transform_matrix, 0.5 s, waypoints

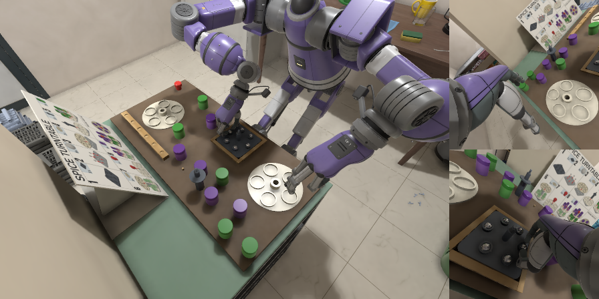R 455 13 29, 0 0 -100, 100 -2 0, 8, tips 18 30 106, 18 63 107, 7 43 72, -10 41 64. L 525 363 202, 0 0 -100, -93 38 -1, 96, tips 15 12 123, 23 -105 124, 6 -106 125, -10 -42 88. Base. Camera 845 431 652, -41 -47 -79, -73 68 -3
right matrix: 0.017 1.000 0.001 0.455 1.000 -0.017 0.000 0.013 0.000 0.001 -1.000 0.029; gripper: 0.008; thumb: 0.018 0.030 0.106; index: 0.018 0.063 0.107; middle: 0.007 0.043 0.072; ring: -0.010 0.041 0.064
left matrix: -0.376 -0.927 0.005 0.525 -0.927 0.376 -0.003 0.363 0.002 -0.006 -1.000 0.202; gripper: 0.096; thumb: 0.015 0.012 0.123; index: 0.023 -0.105 0.124; middle: 0.006 -0.106 0.125; ring: -0.010 -0.042 0.088
base: 0.000 0.000 0.000

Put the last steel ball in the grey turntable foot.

right matrix: 0.012 1.000 0.001 0.455 1.000 -0.012 0.000 0.013 0.000 0.001 -1.000 0.040; index: 0.017 0.063 0.107; ring: -0.010 0.040 0.064
left matrix: -0.404 -0.915 0.004 0.524 -0.915 0.404 -0.003 0.357 0.001 -0.005 -1.000 0.194; gripper: 0.091; thumb: 0.015 0.005 0.124; index: 0.024 -0.094 0.125; middle: 0.006 -0.098 0.125; ring: -0.010 -0.040 0.066
